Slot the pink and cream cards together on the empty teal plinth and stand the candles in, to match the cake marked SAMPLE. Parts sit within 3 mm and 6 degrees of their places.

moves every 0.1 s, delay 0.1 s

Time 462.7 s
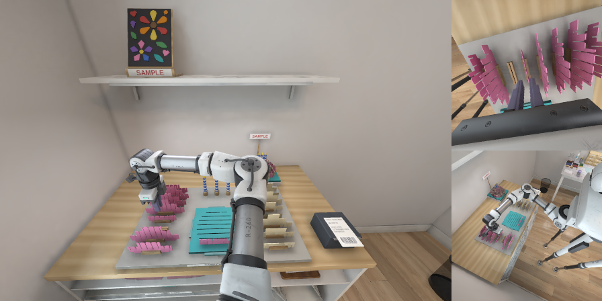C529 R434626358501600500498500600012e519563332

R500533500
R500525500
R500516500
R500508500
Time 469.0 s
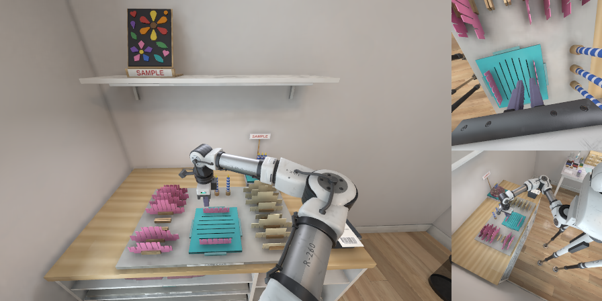C529 R481620360501600501498499600012e558559313

R453495466
R453498466
R453501467
R453502467
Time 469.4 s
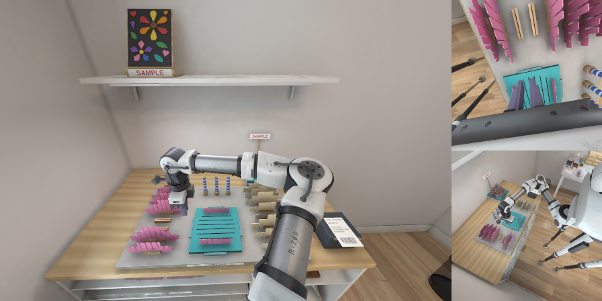C529 R461617346501600501498499600012e547555319

R454504467
R457505469
R462507473
R474509481
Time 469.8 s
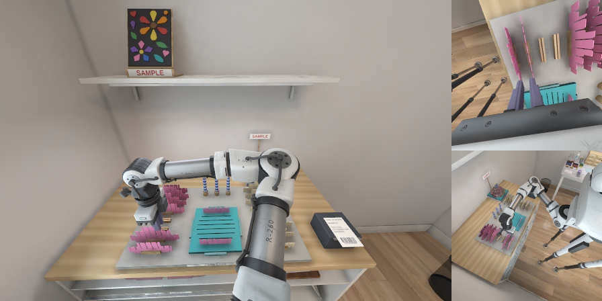C529 R442619332501600501498500600012e531553326

R485509489
R494506496
hold
hold
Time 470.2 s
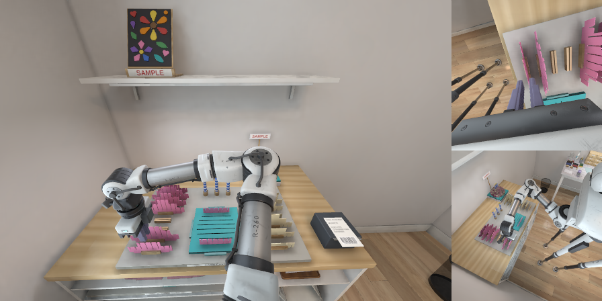C529 R434622327501600500498500600012e523554329

hold
R501506500
R500513500
R500523500
R500530500
